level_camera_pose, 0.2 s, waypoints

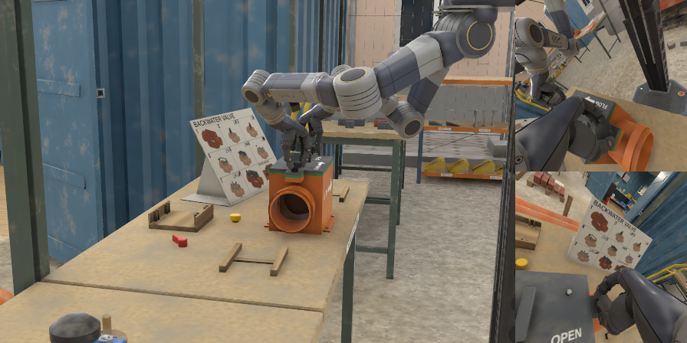R 157 339 1910, -2 100 -1, -66 -1 75, 21, tips 0 30 121, 24 58 124, 9 73 127, -10 43 56, -22 41 51. L 101 341 1672, 1 100 1, -75 2 -66, 26, tips 22 -26 124, 24 -67 125, 5 -68 126, -10 -43 56, -22 -42 51. Base. Camera 544, 0 21 98, 100 0 0
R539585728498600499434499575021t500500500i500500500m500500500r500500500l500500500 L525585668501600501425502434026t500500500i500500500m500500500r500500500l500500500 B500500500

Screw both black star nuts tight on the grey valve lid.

R541585730500600500437500578006t517528489i497491496m496475491 L525585669501600501424502435011t485468487i497519494m500517493
